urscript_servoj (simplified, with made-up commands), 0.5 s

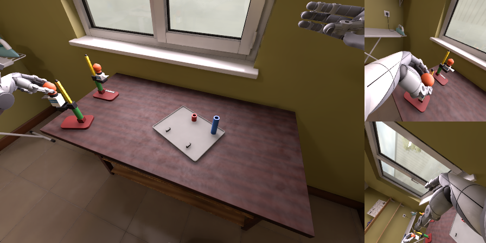R joints 23 68 8 115 -73 35 -106, 535 -238 541, 12 99 8, 99 -12 -2, 104, tips 9 -10 133, 25 112 135, 7 113 135, -11 113 131. L joints 4 59 17 110 47 -63 78, 619 593 263, 59 -44 -68, -62 -78 -3, 35, tips 14 -25 134, 25 -76 135, 7 -75 135, -11 -46 60. Torso joints 722. Base. Camera 134 8 622, 69 7 -72, 9 -100 0
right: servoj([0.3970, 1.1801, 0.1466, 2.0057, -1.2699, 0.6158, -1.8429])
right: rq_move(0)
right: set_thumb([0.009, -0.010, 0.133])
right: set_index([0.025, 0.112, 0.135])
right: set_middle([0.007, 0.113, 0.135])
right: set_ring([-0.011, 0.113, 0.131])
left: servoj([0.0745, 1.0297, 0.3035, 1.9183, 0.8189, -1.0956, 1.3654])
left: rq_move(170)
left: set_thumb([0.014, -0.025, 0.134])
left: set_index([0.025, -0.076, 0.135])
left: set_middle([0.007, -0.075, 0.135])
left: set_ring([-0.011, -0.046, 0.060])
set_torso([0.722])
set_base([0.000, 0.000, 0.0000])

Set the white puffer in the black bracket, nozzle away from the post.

right: servoj([0.3951, 1.1807, 0.1490, 2.0075, -1.2694, 0.6158, -1.8424])
left: servoj([0.1930, 0.9890, 0.2571, 1.6378, 0.8627, -0.9433, 1.2486])
left: rq_move(206)
left: set_thumb([0.012, -0.036, 0.132])
left: set_index([0.025, -0.070, 0.134])
left: set_middle([0.007, -0.070, 0.134])
left: set_ring([-0.011, -0.046, 0.061])
